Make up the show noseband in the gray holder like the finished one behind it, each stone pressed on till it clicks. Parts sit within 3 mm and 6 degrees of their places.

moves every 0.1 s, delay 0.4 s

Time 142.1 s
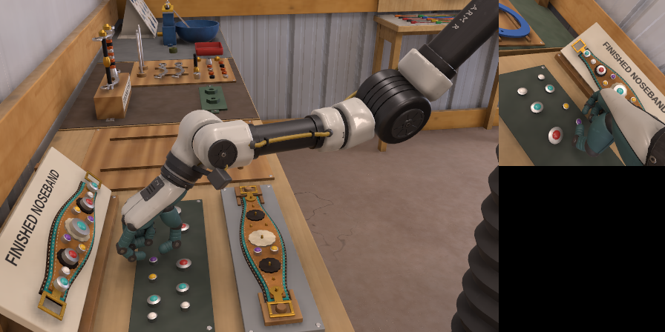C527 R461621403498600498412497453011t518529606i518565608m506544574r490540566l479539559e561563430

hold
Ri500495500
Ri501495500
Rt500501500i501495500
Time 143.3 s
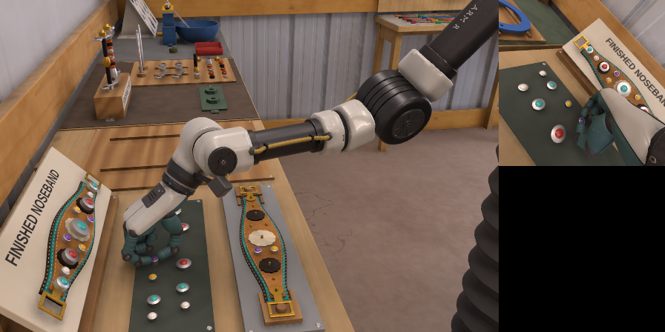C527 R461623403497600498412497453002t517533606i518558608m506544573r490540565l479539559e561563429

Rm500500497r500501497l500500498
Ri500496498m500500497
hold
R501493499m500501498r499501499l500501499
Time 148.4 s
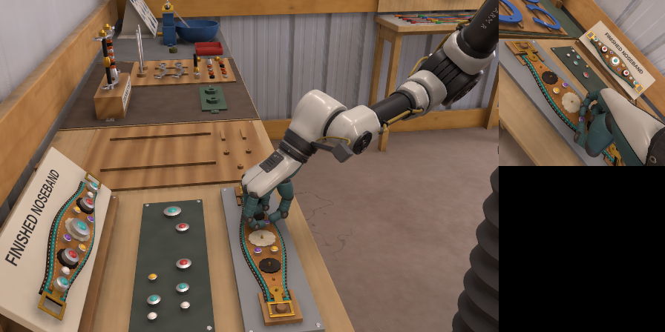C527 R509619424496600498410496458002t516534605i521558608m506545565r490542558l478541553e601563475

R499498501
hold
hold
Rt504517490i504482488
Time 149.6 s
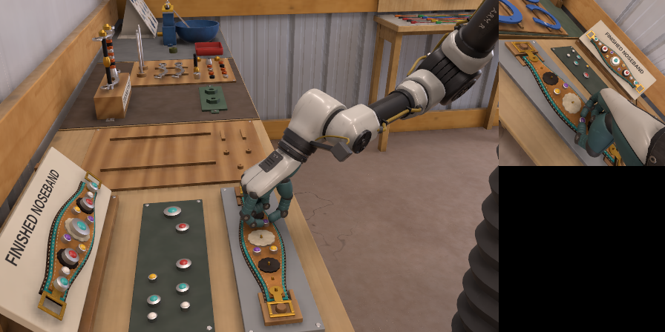C527 R508618424497600499409497458005t515532606i518560609m506545563r490543556l478542551e601563475

R500490499i500499500m500499505r500500502l501498503
R498484498500501500500r500500502l501499503
R488484491500504500500r500500502
R475489482500509500500t501499501r500500502
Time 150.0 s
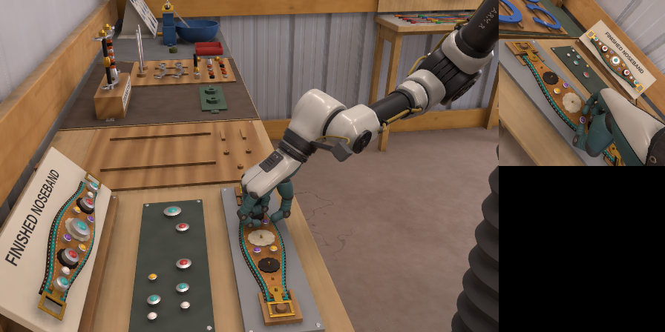C527 R509618424497600499409497458010t517530606i518565608m506544569r490541561l478540555e601563475

R463494474500514500500t501499500r500500502l500500501
R457497468500516500500l500500501
R454499466501517500500r500499501
R454499466501518500500r500499501
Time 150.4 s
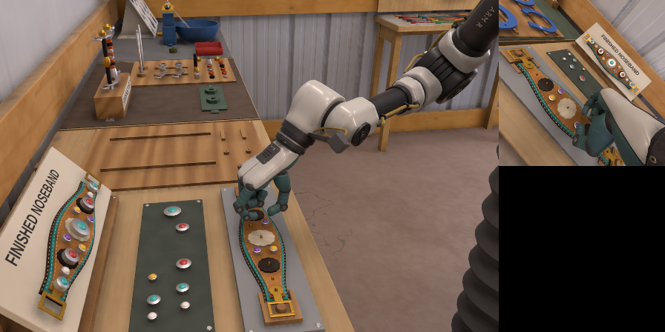C527 R506613422497600499408497461009t517530606i518565608m506543574r490541564l479539558e599562476

R456499468501518501500
R458500470500518501500
R458502471500517501500
R459504472500515501500
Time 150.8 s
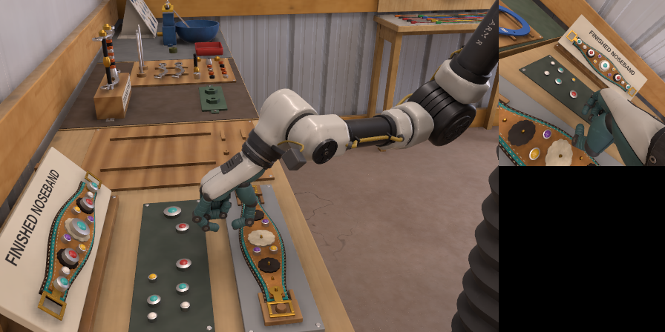C527 R489613411498600499402497482010t518529606i518565608m506543574r490541566l479539559e589574450

R466504476501512501500
R476504482501509501500
R487502491
R497500497500502501500
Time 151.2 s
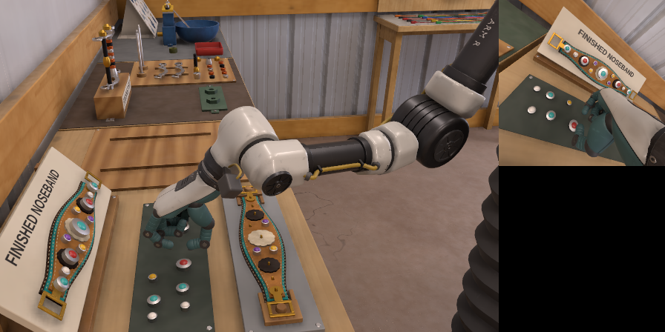C527 R471614399498600500400498506010t518529606i518565608m506543574r490540566l479539559e575572425

hold
hold
hold
hold
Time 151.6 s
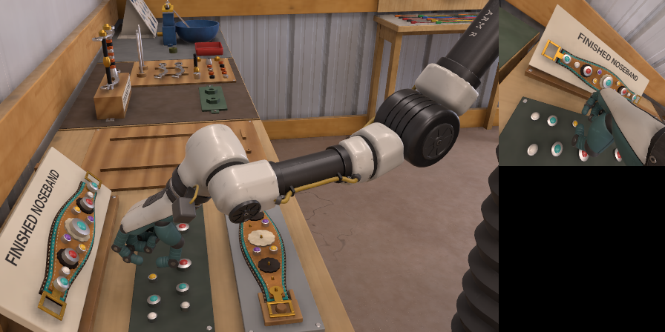C527 R462616392497600501401497516010t518529606i518565608m506543574r490540566l479539559e565565412

hold
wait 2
R502506501
R503513501
R502517500
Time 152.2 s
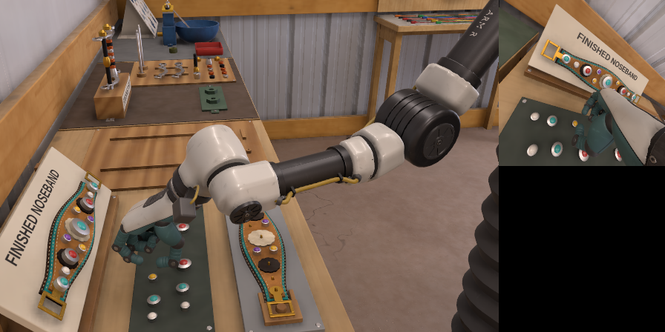C527 R463616392497600501401497516010t518529606i518565608m506543574r490540566l479539559e565565412

R502514499
R501508499
R502502500500500500500
hold
Rt500505500i500495500
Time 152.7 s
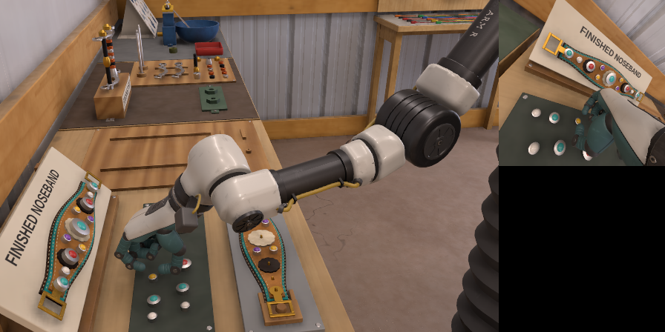C527 R463620393497600501401497516010t518529606i518565608m506543574r490540566l479539559e566565412

R501498500
Ri500495500
Ri501495500
Rt500501500i501495500
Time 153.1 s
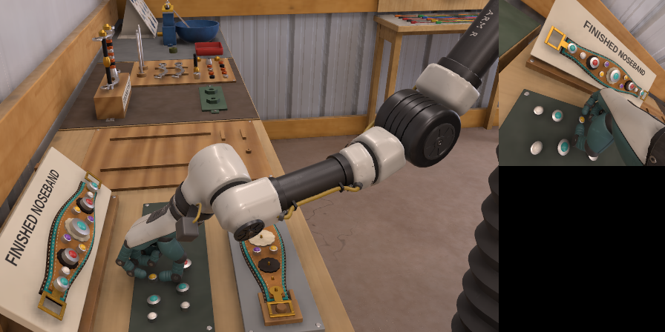C527 R463623393497600501401497516009t518530606i518564608m506543574r490540566l479539559e566565412

Rt500498500i500499499
Rt500501499i500498498r500500499
Rt500502498i500498498m500500498r500500497l500501498
Rt500503498i501496498m500500497
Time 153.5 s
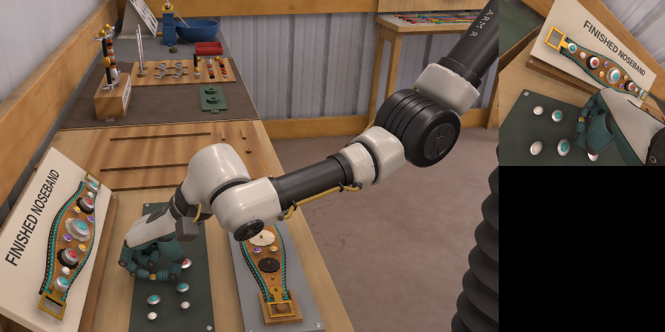C527 R463623393497600501401497516002t518534606i518559608m506543574r490540566l479539559e565565412

Rt500503499m500500497r500500497l500500497
Rt500503499i501495498m500500497r500500497l500500498
Rt500504498i501494497m500500497l501501498
Rt500505498i501493497m500500497r500501497l501501498
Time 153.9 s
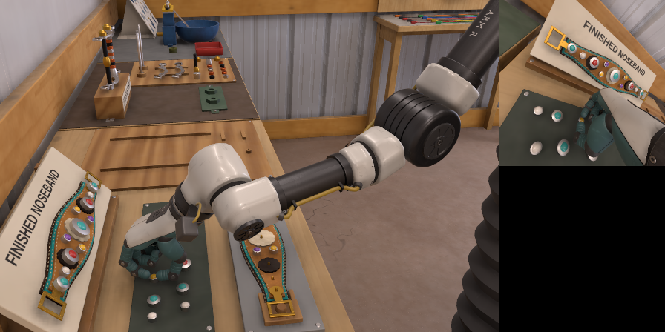C527 R463623393497600501401497516002t518533606i518558607m506543573r490540564l479539558e565565412

hold
Rt500507497i501492496m500500497r500501498l500500498
Rr499501498l500500498
R501494500
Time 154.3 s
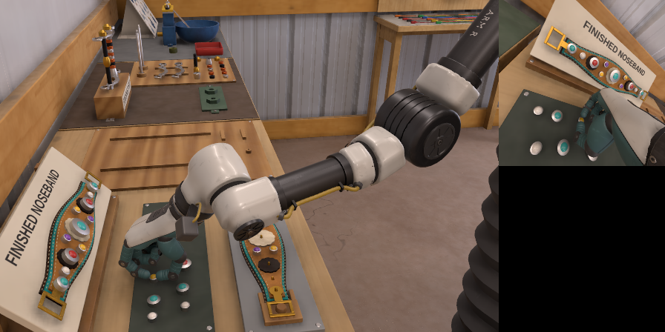C527 R463623393497600501401497516002t518534606i519558608m506543568r490541560l479540555e565565412

R501484500m500501498r500501498l500501498
R503475501
R508472504500501500500
R517478512500503500500i502491495m500501498r499501499l500501499
R529486522500505500500
